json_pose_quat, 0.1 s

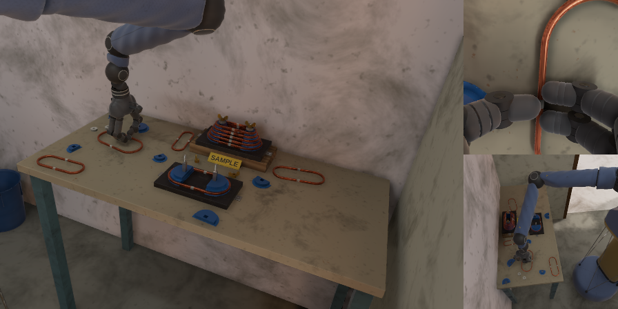R 789 -288 8, 10 -5 -99, -87 47 -12, 0, tips 0 -12 157, 15 10 159, -15 10 159. Base. Camera -435 -689 702, 86 0 -51, 5 -99 9
{"arm": {"position": [0.789, -0.288, 0.008], "rotation": [0.031, -0.511, 0.858, -0.049], "gripper": 0.000, "thumb": [0.000, -0.012, 0.157], "index": [0.015, 0.010, 0.159], "middle": [-0.015, 0.010, 0.159]}, "base": [0.000, 0.000, 0.000]}

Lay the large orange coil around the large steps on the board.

{"arm": {"position": [0.785, -0.287, 0.029], "rotation": [0.084, -0.506, 0.848, -0.134], "thumb": [0.000, 0.002, 0.148], "index": [0.015, -0.003, 0.152], "middle": [-0.015, -0.004, 0.152]}}
